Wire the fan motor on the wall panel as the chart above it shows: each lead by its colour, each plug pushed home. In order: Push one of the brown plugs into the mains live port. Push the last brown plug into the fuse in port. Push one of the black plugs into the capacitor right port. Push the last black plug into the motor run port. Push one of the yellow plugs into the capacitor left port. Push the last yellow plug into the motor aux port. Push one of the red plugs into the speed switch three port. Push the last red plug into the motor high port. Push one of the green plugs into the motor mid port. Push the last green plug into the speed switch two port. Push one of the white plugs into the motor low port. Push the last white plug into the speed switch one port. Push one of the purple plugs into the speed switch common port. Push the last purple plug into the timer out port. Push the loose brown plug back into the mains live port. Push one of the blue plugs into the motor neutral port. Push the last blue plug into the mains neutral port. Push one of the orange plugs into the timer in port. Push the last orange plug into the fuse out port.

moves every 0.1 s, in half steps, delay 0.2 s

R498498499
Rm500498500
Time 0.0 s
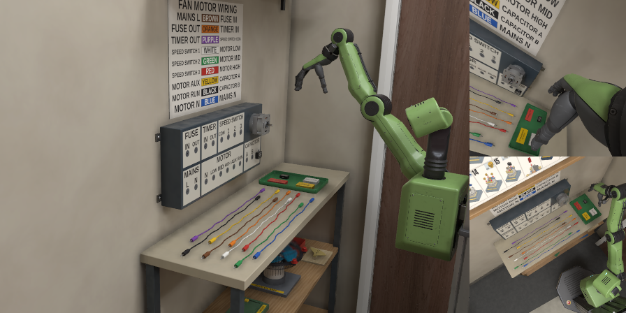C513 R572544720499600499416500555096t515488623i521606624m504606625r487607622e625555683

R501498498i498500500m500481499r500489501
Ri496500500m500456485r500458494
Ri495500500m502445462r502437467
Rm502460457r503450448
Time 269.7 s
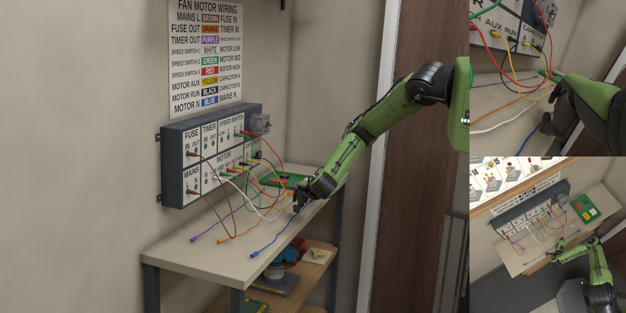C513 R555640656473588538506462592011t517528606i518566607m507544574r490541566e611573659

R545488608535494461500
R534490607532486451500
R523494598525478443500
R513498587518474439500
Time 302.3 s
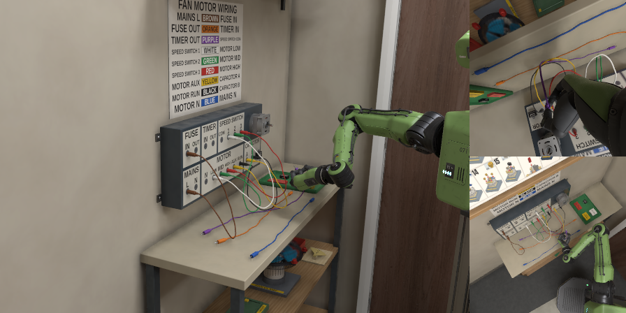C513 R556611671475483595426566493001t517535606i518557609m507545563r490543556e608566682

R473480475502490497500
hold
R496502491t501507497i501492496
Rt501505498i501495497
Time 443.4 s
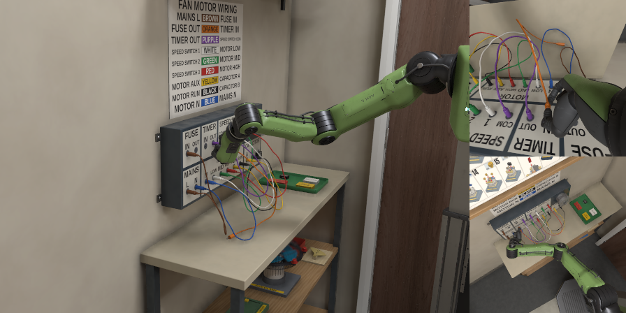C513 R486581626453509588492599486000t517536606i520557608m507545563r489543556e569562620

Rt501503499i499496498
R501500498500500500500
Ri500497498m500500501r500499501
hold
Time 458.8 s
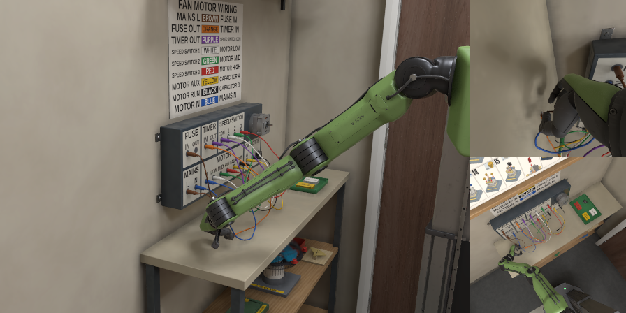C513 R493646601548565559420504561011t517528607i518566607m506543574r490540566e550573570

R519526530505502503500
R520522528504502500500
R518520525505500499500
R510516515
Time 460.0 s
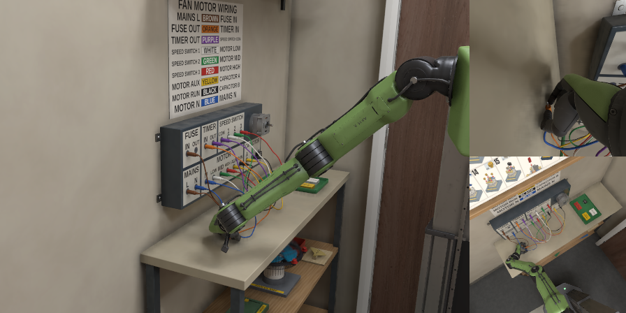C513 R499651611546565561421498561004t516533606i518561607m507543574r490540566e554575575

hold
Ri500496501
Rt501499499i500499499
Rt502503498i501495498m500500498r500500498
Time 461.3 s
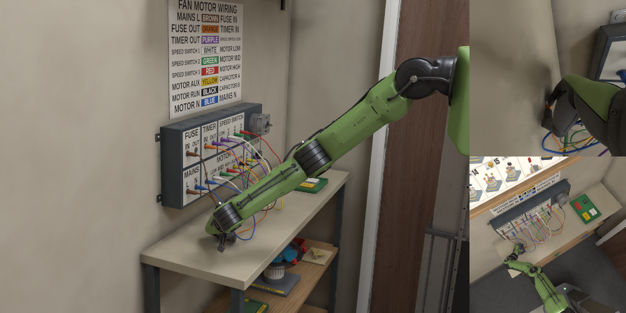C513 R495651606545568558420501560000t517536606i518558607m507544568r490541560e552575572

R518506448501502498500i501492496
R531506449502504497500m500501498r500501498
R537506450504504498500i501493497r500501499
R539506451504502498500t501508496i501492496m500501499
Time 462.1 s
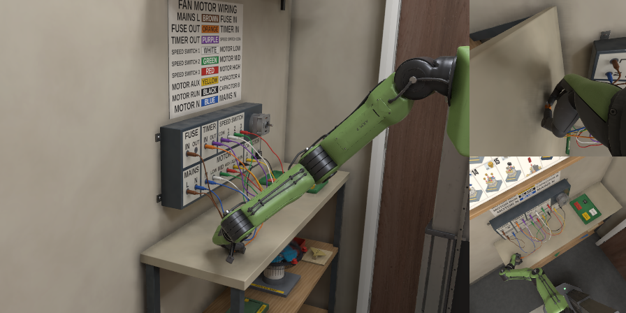C513 R504650586547568556421503561000t517536606i518558607m507545563r490543556e558579572

R524510484502500501500
hold
Rt501507497i501493497
Rt501504498i501496498
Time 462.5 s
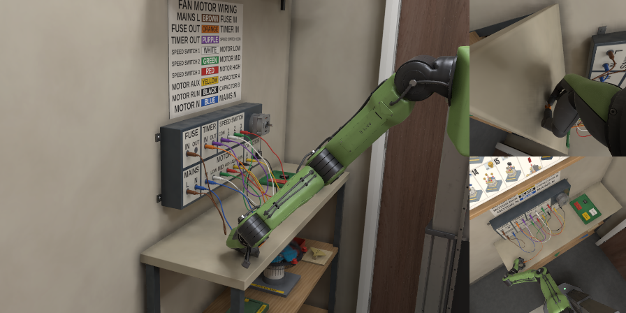C513 R513651582545568557421502561001t517536606i518558607m507545563r490543556e563581577

R497510493500500500500t501503498
Rt500501499i500499499
R495508492t500499500i500501500
R495490490503500499500t500498500i500502500
R493468489507500500500t500496501i500504500
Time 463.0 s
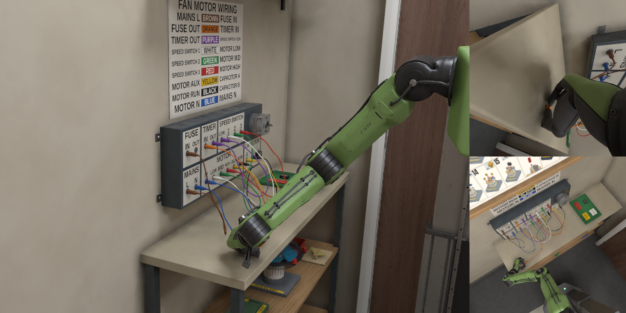C513 R513651582545568557421502561001t517535606i518558607m507545563r490543556e563581577

R492456490509498501500t500495501i499504500
R494456487509498501500t500496500i499505500m500499505r500498504
R502472466501500505500m500498507r500499505
R513492440490498513500m500498507r500499505
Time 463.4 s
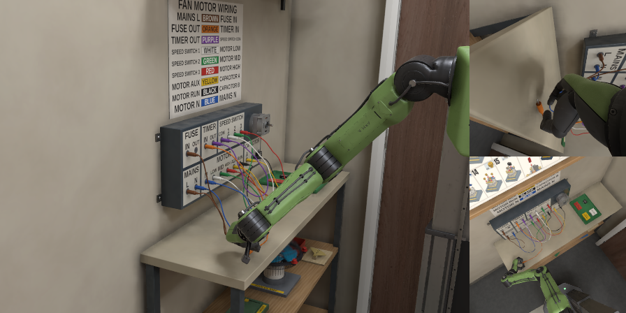C513 R512644581545566560420499561007t517531607i518562607m507545563r490543556e561580579

R523512418477494523500m500500506r500499506
R527522409463494534500t501499500
R510524410456492539500m500501503r500499504
R489522421453492539500t500499500
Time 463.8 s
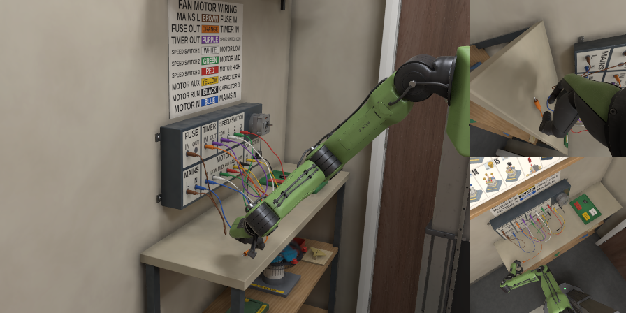C513 R515641569533578553419495558010t517529606i518565607m507543572r490541563e565580582

R476518434457492533500i500501500
R477514449467494524500
R487510467481498512500
hold
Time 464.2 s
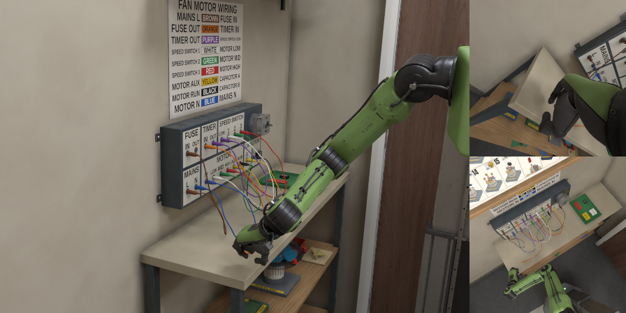C513 R512644555510595530418491556011t517528606i518565607m507544574r490540566e567580585

R500508493
hold
B499500500
B492500498
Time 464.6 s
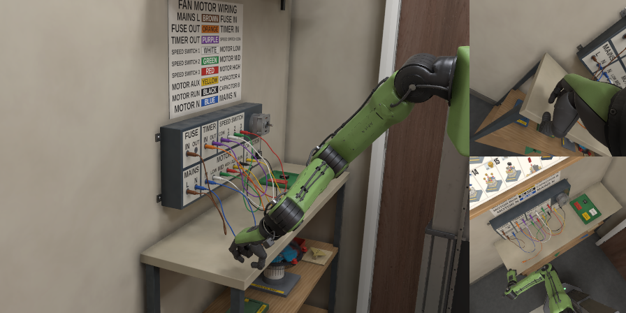C513 R510645551504598522418491556012t517528606i518566607m507544574r490540566e567580586

B478500493
R504504498499500502500 B463501487
B452501481
B445501480
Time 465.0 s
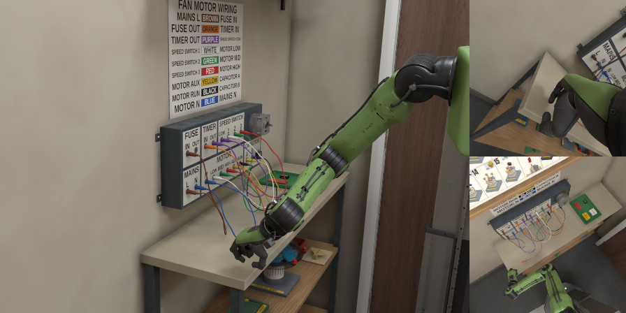C513 R513645556505597522418491557012t517528606i518566607m507544574r490540566e573580594

B442501481
B445501482
B454501484
B466501488
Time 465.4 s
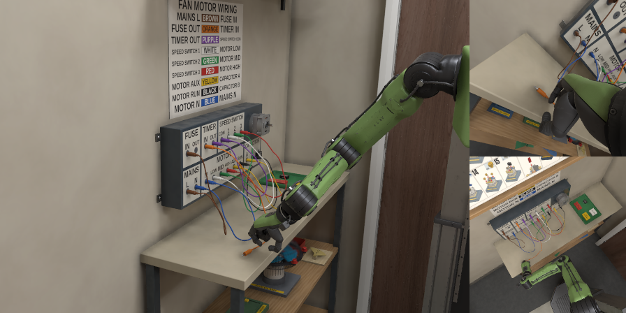C513 R526645581505598521421491561012t517528606i518566607m507544574r490540566e585580613

R498506492 B481501494
hold
hold
hold
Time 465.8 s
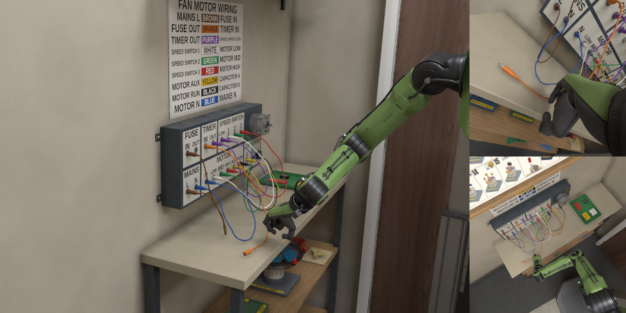C513 R536644600506598520423491564012t517528606i518566607m507544574r490540566e596580628

hold
hold
hold
hold
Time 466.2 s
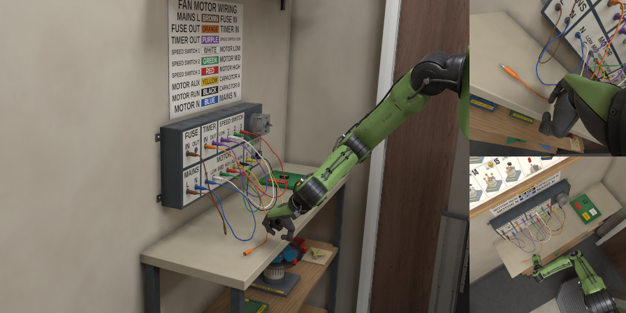C513 R535645598506598521423491563012t517528606i518566607m507544574r490540566e596580628

hold
R490506473488498509500 B500500500
R478504454472496520500
R459504447456496530500
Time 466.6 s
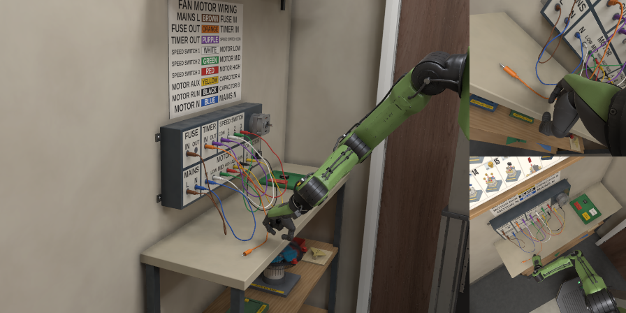C513 R535645598505598520423491563012t517528606i518566607m507544574r490540566e596580628

R440502448446498535500
R426494456441502537500
R424488468442504530500
R445504483456506518500
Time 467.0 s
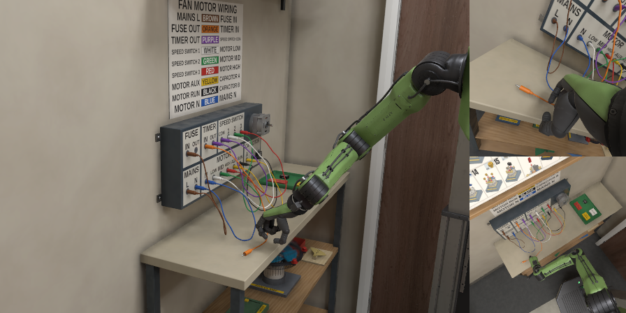C513 R524644586483598487423495564012t517528606i518566607m507544574r490540566e594576632

R470524491475506506500
R487522495
R495508497497500501500
hold
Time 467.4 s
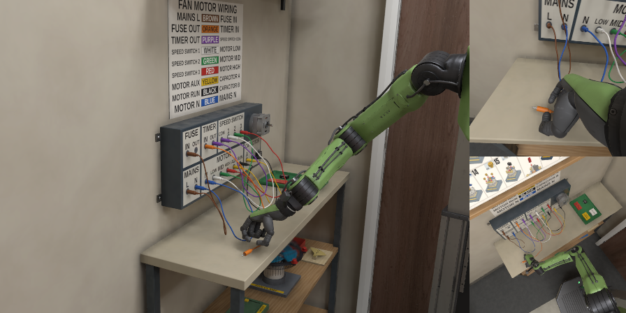C513 R514645583471588463426504567012t517528606i518566607m507544574r490540566e593575632

hold
R498502499
hold
R497504498
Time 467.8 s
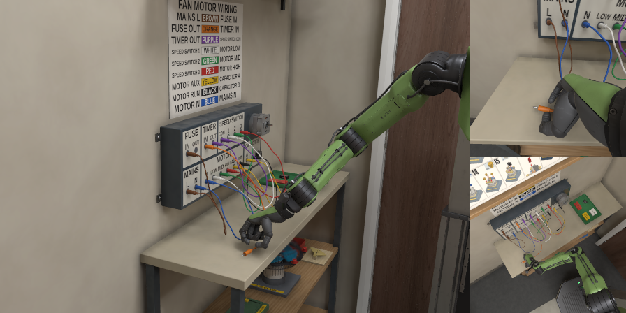C513 R514646582471588462426505567012t517528606i518566607m507544574r490540566e593575632

R496508500
R495508501
R496506500
hold
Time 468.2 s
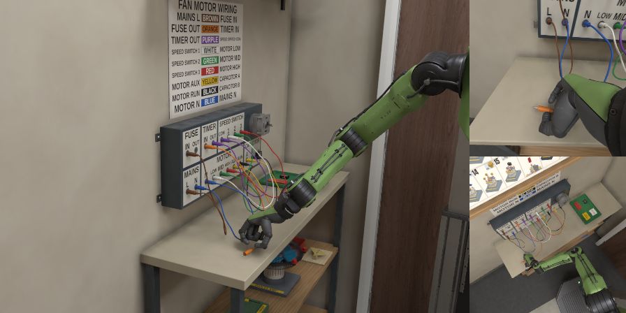C513 R513647583471588462426505567012t517528606i518566607m507544574r490540566e593575632

hold
R499504497t500501500
R494514499503498499500t500505500i500496500
R488526500504496498500
R491532499t500501500i500500501
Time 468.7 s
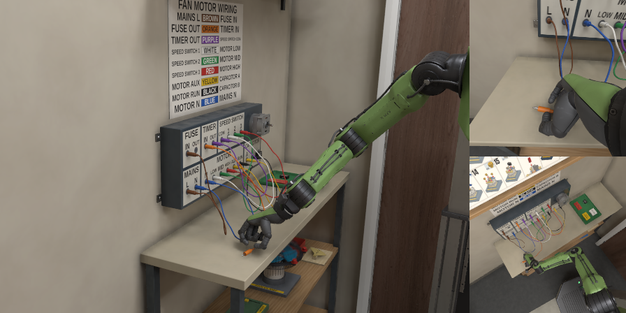C513 R513647583471588462426505567012t517528606i518566607m507544574r490540566e593576631

R496530500499498497500t500501499i500499499m500500499r500500499
R500520500501500498500t500499500i500498500m499500500r501500500
Rt500499500i500498501
Rt500502499i500496500m500500498r500500498
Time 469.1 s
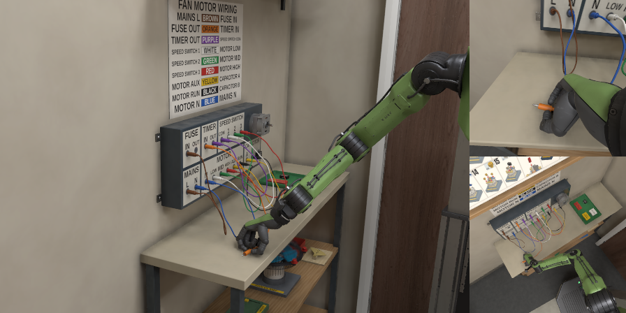C513 R511652583474589462425506565007t517532606i518563606m507544574r490540566e594579628

Rt501506497i501493498m500500497r500500497
Rt501507497i501493498m500500497
R501504498t501506498i501495499m500500497r500500497
R501484498501500503500m500500497r500500497
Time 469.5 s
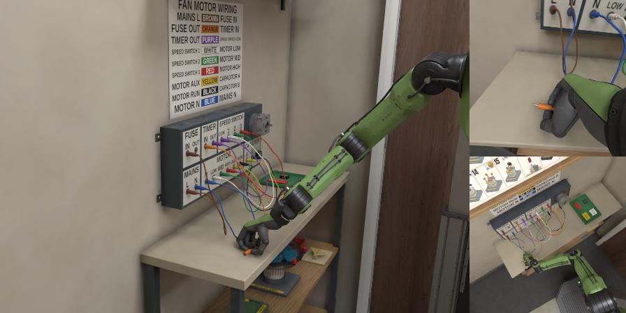C513 R512653583474589463425505565002t518534605i519559605m506543572r490540564e594579627

R499458497501500505500t501505498i501494499m500500497
R500440496502500508500t500503499i500496499m500500497r500500497
R500440496505498508500t500501500i500498500m500500497
R499462497504498505500i500498499m500500497r500501498
